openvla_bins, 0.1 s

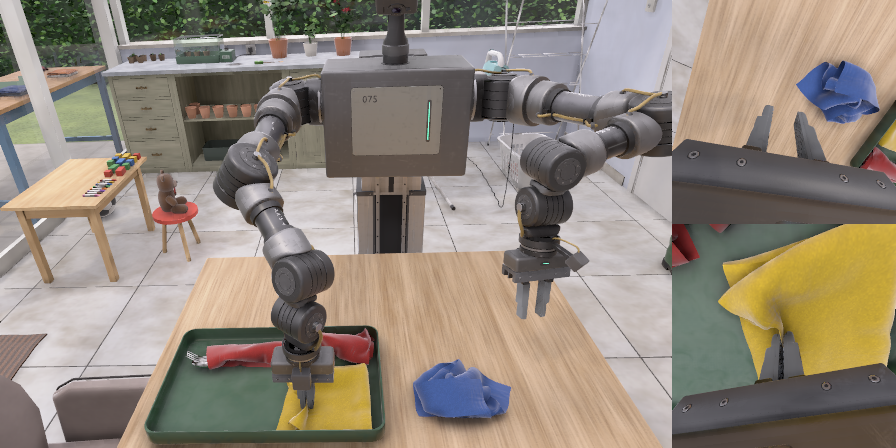R -56 341 921, 4 88 48, 100 -1 -6, 3. L 372 164 910, 3 95 31, -98 9 -18, 28. Base. Camera 756, -4 -88 -48

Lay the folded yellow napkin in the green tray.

127 128 128 128 128 128 41 128 128 128 128 128 128 65 128 128 128
